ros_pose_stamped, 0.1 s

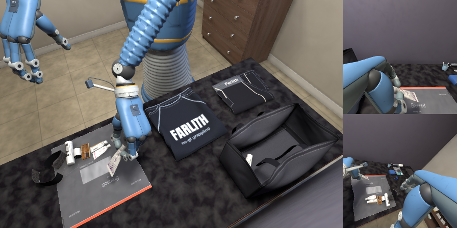R 787 -124 406, 0 0 -100, 100 0 0, 154, tips 26 -17 196, 37 167 199, 7 168 200, -22 168 194. L 970 186 170, 45 -29 -85, -53 -85 1, 7, tips 30 -52 176, 33 -96 179, 11 -72 101, -19 -69 90. Camera 1179 503 854, -52 -22 -83, -31 95 -6
right_pose: {position: {x: 0.7871, y: -0.1238, z: 0.4059}, orientation: {x: -0.707, y: -0.707, z: 0.001, w: 0.002}}
right_gripper: {position: 0.1536}
right_thumb: {thumb_x: 0.0263, thumb_y: -0.0173, thumb_z: 0.1964}
right_index: {index_x: 0.0371, index_y: 0.1670, index_z: 0.1985}
right_middle: {middle_x: 0.0070, middle_y: 0.1679, middle_z: 0.1996}
right_ring: {ring_x: -0.0221, ring_y: 0.1684, ring_z: 0.1937}
left_pose: {position: {x: 0.9697, y: 0.1858, z: 0.1705}, orientation: {x: 0.925, y: -0.263, z: 0.263, w: 0.079}}
left_gripper: {position: 0.0066}
left_thumb: {thumb_x: 0.0301, thumb_y: -0.0515, thumb_z: 0.1759}
left_index: {index_x: 0.0327, index_y: -0.0958, index_z: 0.1787}
left_middle: {middle_x: 0.0110, middle_y: -0.0723, middle_z: 0.1013}
left_ring: {ring_x: -0.0186, ring_y: -0.0693, ring_z: 0.0900}

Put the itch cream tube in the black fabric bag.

right_pose: {position: {x: 0.7872, y: -0.1233, z: 0.4059}, orientation: {x: -0.707, y: -0.707, z: 0.000, w: 0.000}}
left_pose: {position: {x: 0.9645, y: 0.1965, z: 0.1738}, orientation: {x: 0.927, y: -0.262, z: 0.256, w: 0.079}}
left_gripper: {position: 0.0000}
left_thumb: {thumb_x: 0.0311, thumb_y: -0.0600, thumb_z: 0.1729}
left_index: {index_x: 0.0341, index_y: -0.0871, index_z: 0.1747}
left_middle: {middle_x: 0.0110, middle_y: -0.0716, middle_z: 0.1020}
left_ring: {ring_x: -0.0186, ring_y: -0.0693, ring_z: 0.0899}
